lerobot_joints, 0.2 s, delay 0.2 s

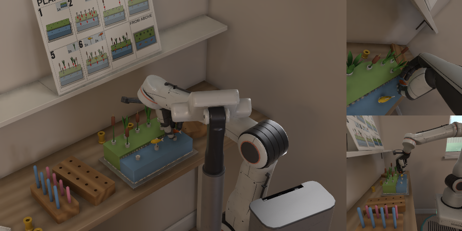R joints -17 -16 118 -65 79 50, 500 -8 111, -1 -14 -99, 72 -69 9, 29, tips 21 41 177, 34 91 178, 9 92 178, -14 57 93, -30 57 83. Torso joints 301. Base. Camera -924 670 1292, 74 -35 -58, -43 -90 0
{"j1.pos": -17.3, "j2.pos": -16.4, "j3.pos": 117.7, "j4.pos": -65.4, "j5.pos": 79.3, "j6.pos": 50.2, "grip.pos": 21, "thumb_x.pos": 21.2, "thumb_y.pos": 41.4, "thumb_z.pos": 177.0, "index_x.pos": 33.8, "index_y.pos": 91.4, "index_z.pos": 177.8, "middle_x.pos": 8.8, "middle_y.pos": 91.9, "middle_z.pos": 177.6, "ring_x.pos": -13.7, "ring_y.pos": 56.9, "ring_z.pos": 93.0, "little_x.pos": -30.4, "little_y.pos": 56.5, "little_z.pos": 83.3, "t1.pos": 301.4, "forward.pos": 0.0, "left.pos": 0.0, "turn_left.pos": 0.0}

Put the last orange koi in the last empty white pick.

{"j1.pos": -17.4, "j2.pos": -16.4, "j3.pos": 116.9, "j4.pos": -65.5, "j5.pos": 80.1, "j6.pos": 49.4, "grip.pos": 21, "thumb_x.pos": 21.3, "thumb_y.pos": 41.0, "thumb_z.pos": 176.9, "index_x.pos": 33.8, "index_y.pos": 91.8, "index_z.pos": 177.8, "middle_x.pos": 8.8, "middle_y.pos": 92.4, "middle_z.pos": 178.5, "ring_x.pos": -13.7, "ring_y.pos": 56.9, "ring_z.pos": 94.0, "little_x.pos": -30.5, "little_y.pos": 55.5, "little_z.pos": 84.7, "t1.pos": 301.5, "forward.pos": 0.1, "left.pos": -0.1, "turn_left.pos": 0.0}
